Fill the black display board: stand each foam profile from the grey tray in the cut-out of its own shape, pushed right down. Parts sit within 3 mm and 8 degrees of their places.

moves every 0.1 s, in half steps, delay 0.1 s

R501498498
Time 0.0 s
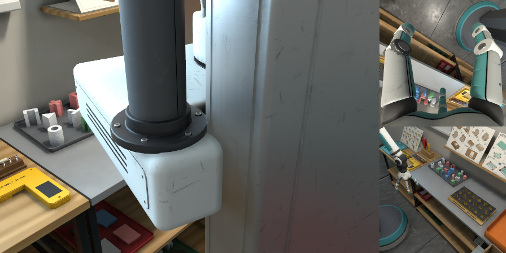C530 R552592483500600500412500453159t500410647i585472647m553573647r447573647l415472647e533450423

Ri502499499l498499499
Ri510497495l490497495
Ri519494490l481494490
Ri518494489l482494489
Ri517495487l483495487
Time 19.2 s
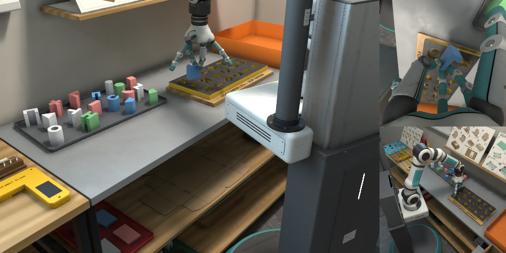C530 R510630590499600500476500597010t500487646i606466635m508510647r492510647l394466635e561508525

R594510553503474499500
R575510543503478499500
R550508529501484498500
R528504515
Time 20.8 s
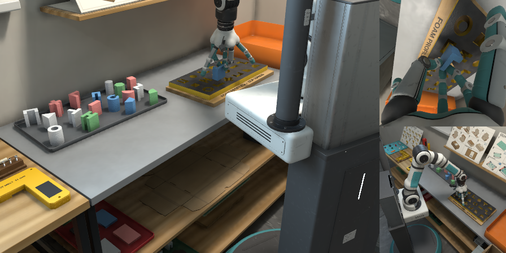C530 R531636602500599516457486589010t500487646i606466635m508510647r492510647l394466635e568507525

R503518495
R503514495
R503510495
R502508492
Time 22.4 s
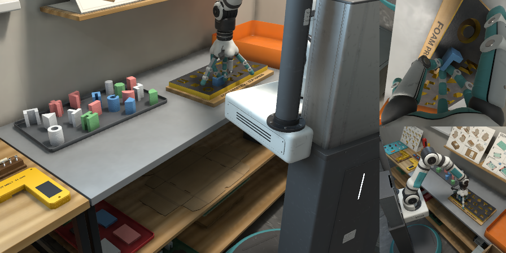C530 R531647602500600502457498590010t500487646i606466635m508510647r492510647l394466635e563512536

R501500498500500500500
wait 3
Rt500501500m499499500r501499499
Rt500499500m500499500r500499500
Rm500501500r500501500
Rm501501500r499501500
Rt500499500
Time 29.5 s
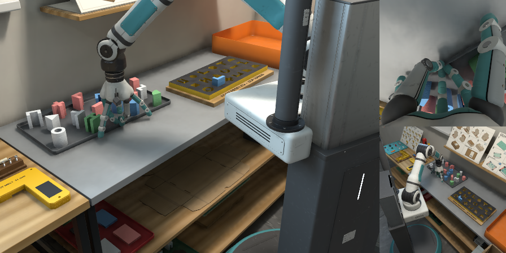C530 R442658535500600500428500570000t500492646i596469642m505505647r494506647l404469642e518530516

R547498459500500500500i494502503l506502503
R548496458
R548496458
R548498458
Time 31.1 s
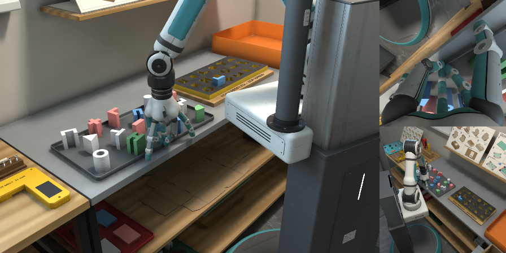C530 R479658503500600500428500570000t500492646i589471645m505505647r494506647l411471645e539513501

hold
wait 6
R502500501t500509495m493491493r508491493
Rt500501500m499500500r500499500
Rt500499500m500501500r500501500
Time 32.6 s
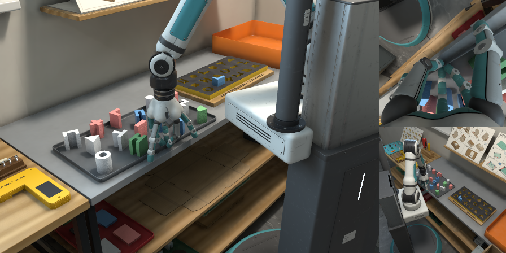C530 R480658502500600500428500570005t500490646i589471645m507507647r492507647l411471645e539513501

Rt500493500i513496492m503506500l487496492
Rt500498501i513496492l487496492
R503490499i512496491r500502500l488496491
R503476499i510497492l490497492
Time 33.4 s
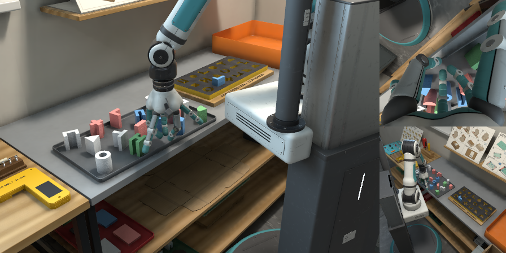C530 R480647502500600500428500570019t500483647i611464631m510514646r490514647l389464631e549508500

R445454493500482500500
R416470491500474500500
R398484491500470500500
R392494490500468500500
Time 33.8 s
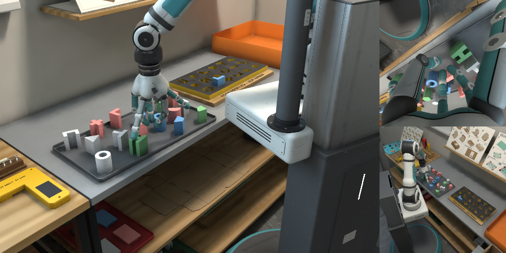C530 R465639500500600500418500557019t500483647i613463629m510514646r490514647l387463629e541511500

R392502490500466500500
R392506490499466502500
R399510489499468502500
R412514491499472502500
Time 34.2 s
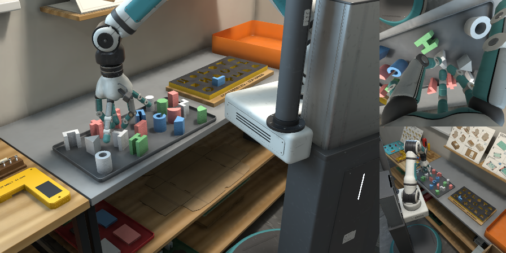C530 R443639497500600500407501537019t500483647i613463629m510514646r490514647l387463629e528520499

R433512493501480503500
R456508497501486503500
R477504497499492502500
hold
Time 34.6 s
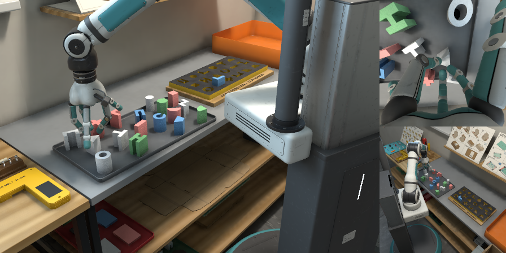C530 R427642495500600500402500520019t500483647i613463629m510514646r490514647l387463629e516531498

hold
hold
R502498501
Rt500498500m501502500r499501500
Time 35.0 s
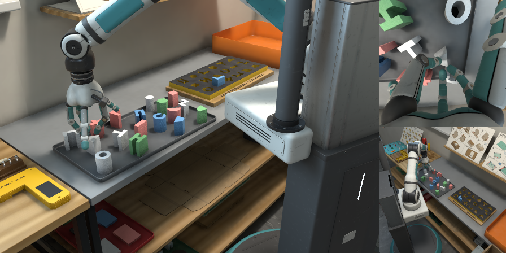C530 R426643495500600499402500520019t500483647i613463629m510514646r490514647l387463629e516531498

R502502501t500494500m503504500r497504500
R503504499t500492500m504507500r495507500
R503504499
R503504499502502501500
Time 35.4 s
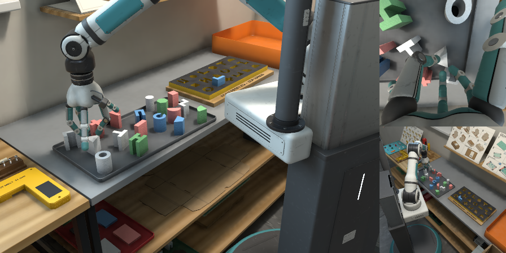C530 R426643495500600499402500520030t500476647i613463629m513518646r487518646l387463629e516531498

R502506501
R502508501
R502512501
R503516499
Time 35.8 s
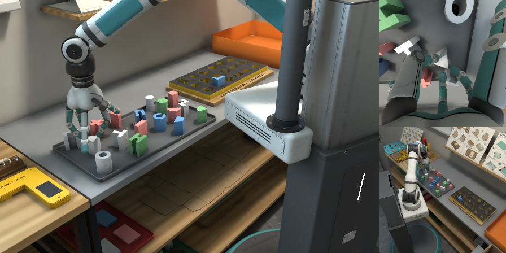C530 R426646495500600500402500521035t500475647i613463629m515521646r485521647l387463629e515532498

R503516499
R503514499
R503510499
R501506498
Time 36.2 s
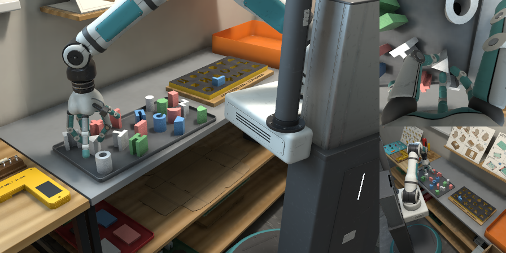C530 R426649495500600500402500521035t500475647i613463629m515521646r485521647l387463629e514533498

hold
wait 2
Rt500504500m499497500r502497500
Rt500505500m498496500r503496500
Rt500505500m497496500r503496500
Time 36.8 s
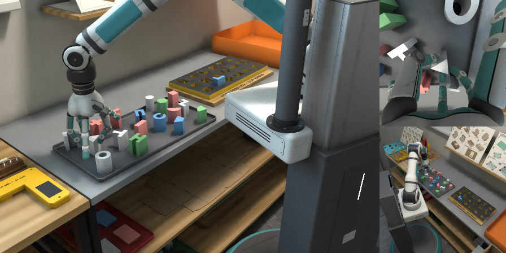C530 R426650495500600500402500521032t500477647i613463629m514520647r486520647l387463629e514534498

Rt500505500m497496500r503496500
Rt500505500m497496500r503496500
Rt500502499m499499499r501499499
Rt500502498i497501503m499499498r501498498l503501503
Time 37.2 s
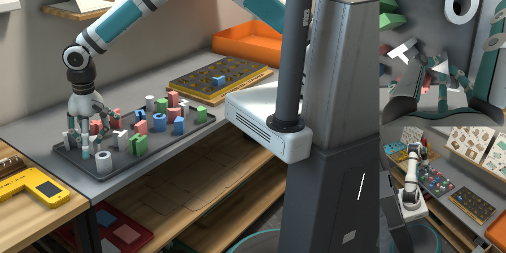C530 R426650495500600500402500521025t500481648i613463629m512517647r488517648l387463629e514534498

Ri496501503l504501503
R502494501
R502484501i497501502r501499499l503501502
R503466499i497501503m499499500l503501502
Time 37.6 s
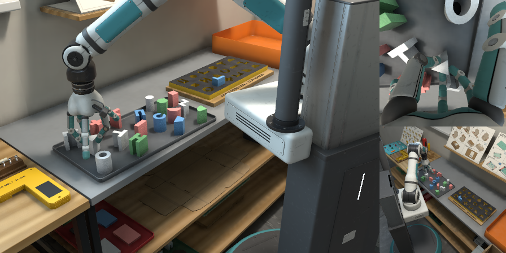C530 R426649495500600500402500521025t500481646i609464632m512517646r488516646l391464632e514533498

R503450499
R503440499
R503438499
R503448499i501500499l501501501
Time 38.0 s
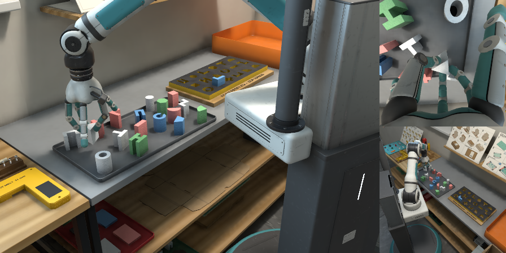C530 R426637495499600500402499521025t500481646i606465635m512517647r488517646l394465634e518528498

R503462499
R502478501
R502490501i499500501
hold
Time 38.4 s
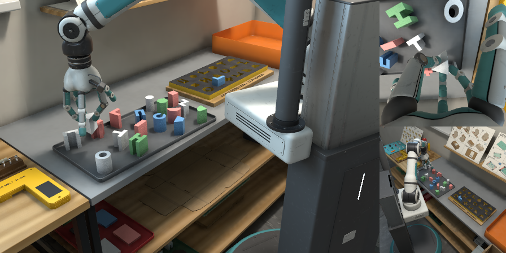C530 R426632495500600500402500521025t500481646i607465634m512517647r488517646l395466635e520527498

hold
R512496511500502500500i502500498
R526494528500504500500
R545490551500506500500
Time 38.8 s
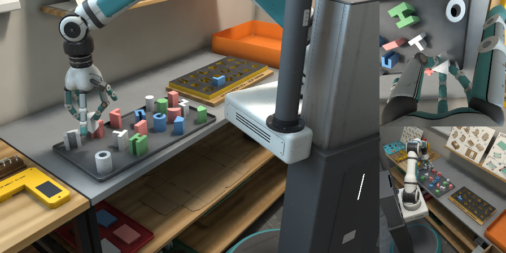C530 R428631498500600500403500523025t500481646i607465634m512517647r488517646l395466635e522525499

R561490572500508500500i498500501m498498499r502499500
R572490589499510502500
R581492598500512500500
R585494600500512500500
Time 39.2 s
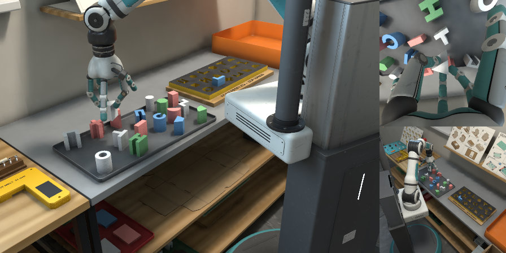C530 R441630514499600500404499529025t500481646i606465635m512517646r488517647l395466635e529519504

R583496599500512500500
R585498600500512500500
R585498600500512500500
R585498600501512498500
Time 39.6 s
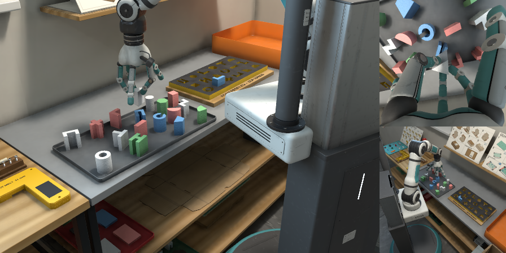C530 R459629537498600499407499537025t500481646i606465635m512517646r488517647l395466635e541512511

R582498601501512498500
R583498599500510500500
R585498600500510500500
R585496600503512499500
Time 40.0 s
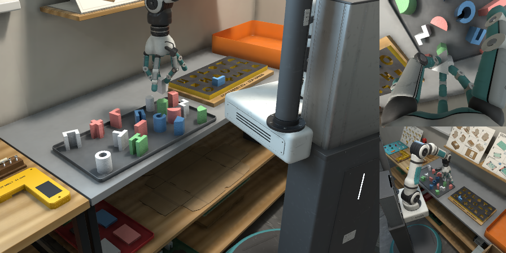C530 R477629560498600498411499545025t500481646i606465635m512516646r488517647l395466635e550510517

R585498600503512499500
R582498601501512498500
R584498602501512498500
R584500602500512500500
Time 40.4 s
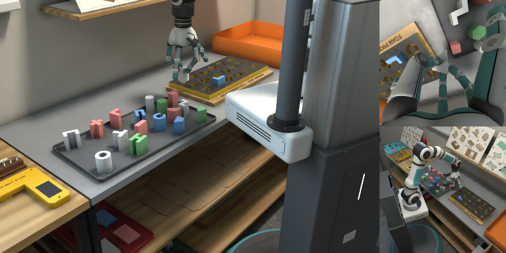C530 R497629586498600498416499554024t500481646i606465635m512516646r488517647l395466635e557509526

R585502600500512500500
R584504602503512499500
R583506599503512499500
R576508591501510498500r501498499
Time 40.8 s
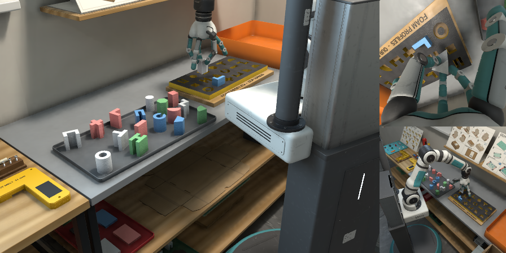C530 R513630606497600498421499561024t500481646i606465635m512516646r488517647l395466635e560511533

R565510578500508500500
R547510557500506500500
R530506537503506499500
R514502517
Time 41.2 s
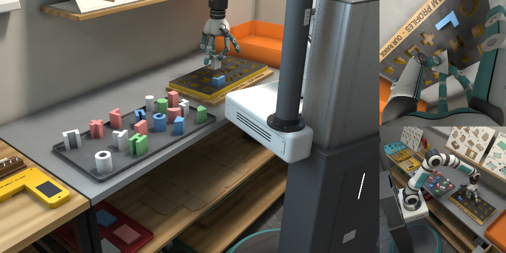C530 R525633622497600498425499566024t500481646i606465635m512516646r488516647l395466635e562516544

R505498503
hold
hold
hold
hold
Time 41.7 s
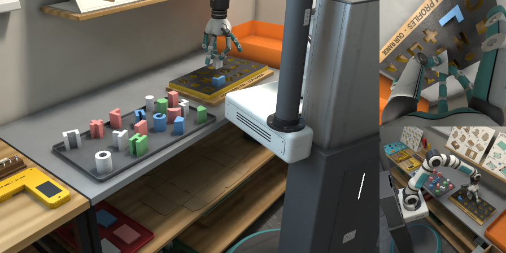C530 R526633622497600499425499566024t500481646i606465635m512516646r488516647l395466635e562516544

hold
R501498498
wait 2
R501504498498500495500
R501508498497500489500
R502514501491500486500
